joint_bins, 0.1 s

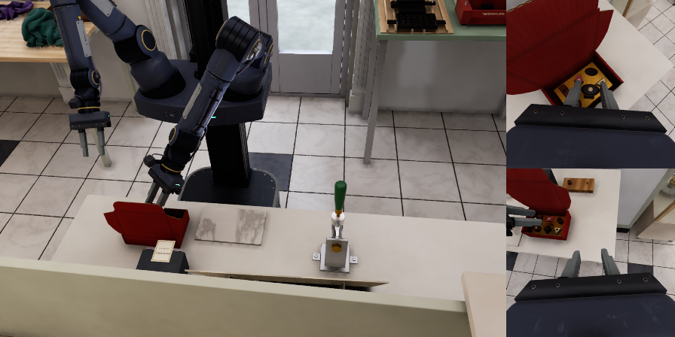R joints 5 19 -11 136 162 15 -14, 437 -243 942, 63 14 -77, 21 -98 -1, 40. L joints -8 59 9 100 28 -9 113, 558 -31 857, 47 -44 -77, -68 -73 0, 35. Torso joints 548. Base. Camera 1373 471 1835, -70 -17 -69, -16 98 -7

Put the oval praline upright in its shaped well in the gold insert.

128 128 128 128 128 128 128 92 125 132 126 123 130 129 128 74 128 128 128 128
